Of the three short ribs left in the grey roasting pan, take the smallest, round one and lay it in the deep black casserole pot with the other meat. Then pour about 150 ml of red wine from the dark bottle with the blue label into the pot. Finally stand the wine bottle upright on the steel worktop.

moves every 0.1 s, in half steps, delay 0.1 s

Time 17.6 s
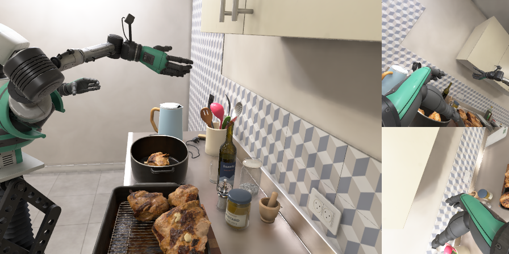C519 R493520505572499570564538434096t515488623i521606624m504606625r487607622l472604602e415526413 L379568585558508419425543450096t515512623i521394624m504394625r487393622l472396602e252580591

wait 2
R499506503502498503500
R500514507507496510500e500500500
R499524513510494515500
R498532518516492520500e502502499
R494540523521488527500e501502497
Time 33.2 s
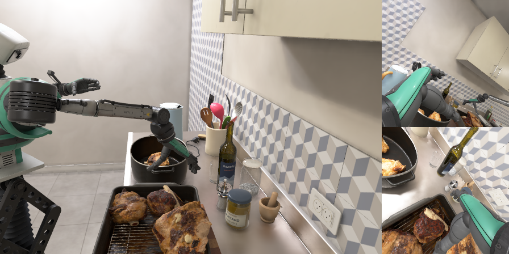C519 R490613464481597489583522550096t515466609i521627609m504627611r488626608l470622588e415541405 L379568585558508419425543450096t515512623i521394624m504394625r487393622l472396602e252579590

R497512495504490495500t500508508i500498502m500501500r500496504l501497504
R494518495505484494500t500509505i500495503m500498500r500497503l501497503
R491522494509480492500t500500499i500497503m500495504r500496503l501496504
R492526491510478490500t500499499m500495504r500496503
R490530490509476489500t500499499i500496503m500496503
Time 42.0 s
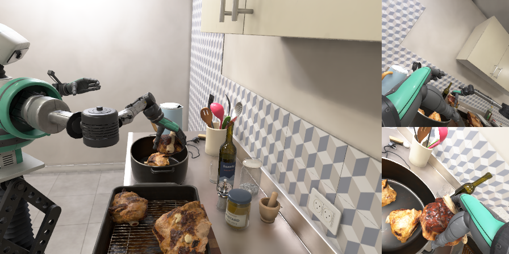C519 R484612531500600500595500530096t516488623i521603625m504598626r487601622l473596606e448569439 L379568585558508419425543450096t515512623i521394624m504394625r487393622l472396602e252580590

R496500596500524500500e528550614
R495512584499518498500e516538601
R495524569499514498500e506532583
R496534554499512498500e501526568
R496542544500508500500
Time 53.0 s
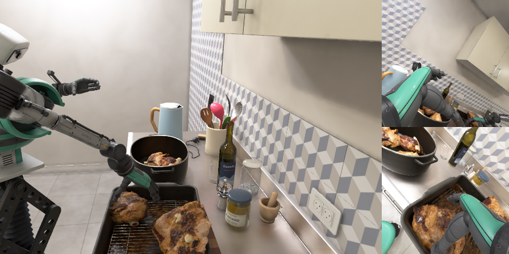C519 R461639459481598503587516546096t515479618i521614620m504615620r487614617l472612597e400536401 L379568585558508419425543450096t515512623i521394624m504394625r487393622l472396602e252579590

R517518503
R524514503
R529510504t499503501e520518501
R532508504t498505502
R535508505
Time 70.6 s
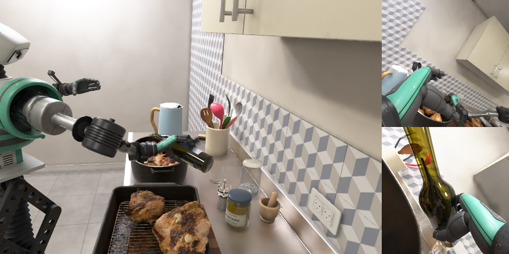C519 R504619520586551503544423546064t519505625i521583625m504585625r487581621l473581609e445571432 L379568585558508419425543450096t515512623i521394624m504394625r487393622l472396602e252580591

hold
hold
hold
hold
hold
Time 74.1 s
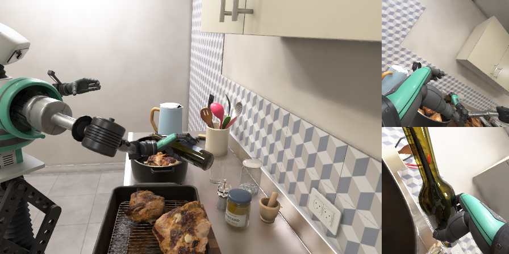C519 R504617520587550502543423548064t519505625i521583625m504585625r487581621l473581609e445571432 L379568585558508419425543450096t515512623i521394624m504394625r487393622l472396602e252580591

hold
hold
R497490499499500498500
R497488499498500497500
hold
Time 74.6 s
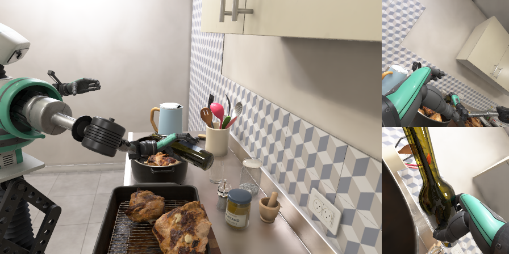C519 R504617520587549502542423548064t519505625i521583625m504585625r487581621l473581609e445571432 L379568585558508419425543450096t515512623i521394624m504394625r487393622l472396602e252580591

hold
R496492501
hold
hold
hold
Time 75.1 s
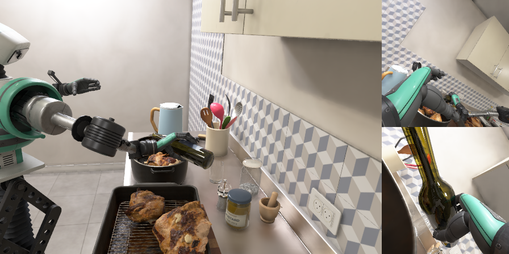C519 R504616520587549501542423549064t519505625i521583625m504585625r487581621l473581609e445571432 L379568585558508419425543450096t515512623i521394624m504394625r487393622l472396602e252580591

hold
hold
hold
hold
hold
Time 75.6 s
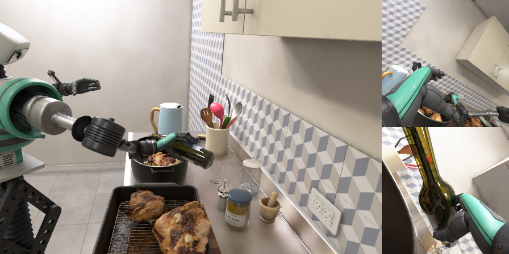C519 R504616520587549501542423549064t519505625i521583625m504585625r487581621l473581609e445571432 L379568585558508419425543450096t515512623i521394624m504394625r487393622l472396602e252580591

hold
hold
hold
hold
hold
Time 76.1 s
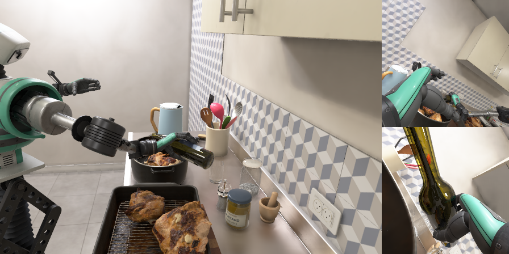C519 R504616520587549501542423549064t519505625i521583625m504585625r487581621l473581609e445571432 L379568585558508419425543450096t515512623i521394624m504394625r487393622l472396602e252580591

hold
hold
hold
hold
hold
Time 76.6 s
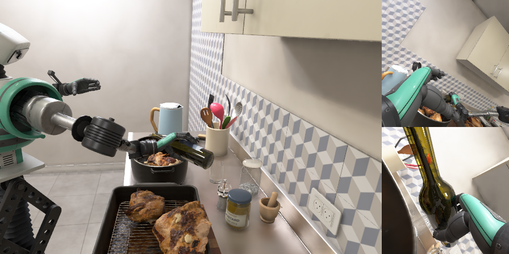C519 R504616520587549501542423549064t519505625i521583625m504585625r487581621l473581609e445571432 L379568585558508419425543450096t515512623i521394624m504394625r487393622l472396602e252580591

hold
hold
hold
hold
hold
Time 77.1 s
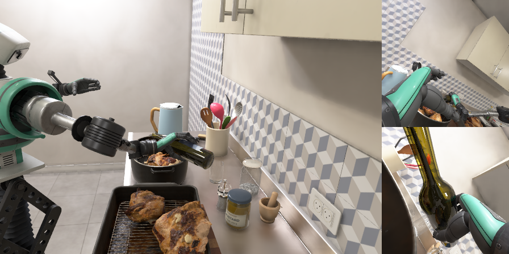C519 R504616520587549501542423549064t519505625i521583625m504585625r487581621l473581609e445571432 L379568585558508419425543450096t515512623i521394624m504394625r487393622l472396602e252580591

hold
hold
hold
hold
R496490498499500498500
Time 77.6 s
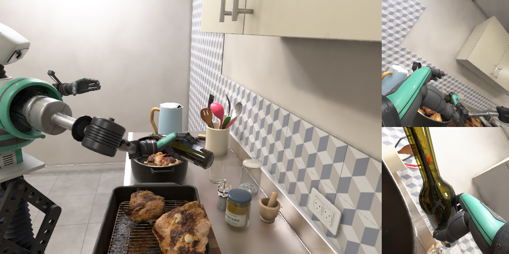C519 R504616520587549501542423549064t519505625i521583625m504585625r487581621l473581609e445571432 L379568585558508419425543450096t515512623i521394624m504394625r487393622l472396602e252580591

R496488498498500497500
hold
hold
hold
hold
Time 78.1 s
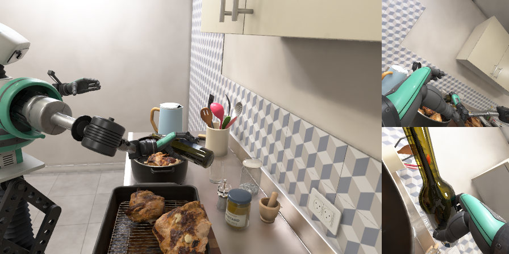C519 R504616520588547501541423549064t519505625i521583625m504585625r487581621l473581609e445570432 L379568585558508419425543450096t515512623i521394624m504394625r487393622l472396602e252580591

hold
hold
hold
hold
hold
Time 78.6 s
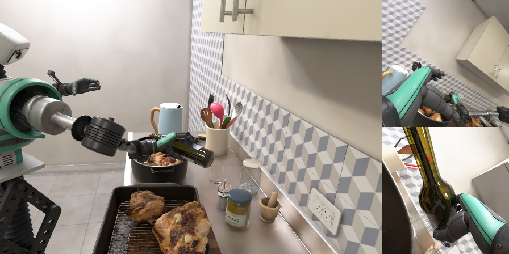C519 R504616520588547501541423549064t519505625i521583625m504585625r487581621l473581609e445570432 L379568585558508419425543450096t515512623i521394624m504394625r487393622l472396602e252580591

hold
hold
hold
hold
R496490501499500498500
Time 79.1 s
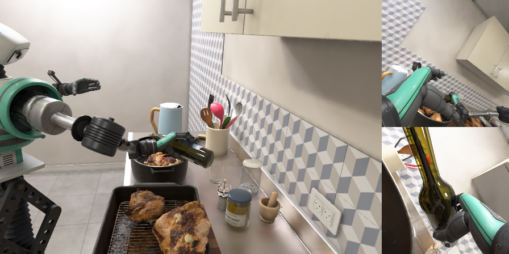C519 R504616520588547501541423549064t519505625i521583625m504585625r487581621l473581609e445570432 L379568585558508419425543450096t515512623i521394624m504394625r487393622l472396602e252580591

R496488501496500498500
R497488499
R497492499
hold
hold
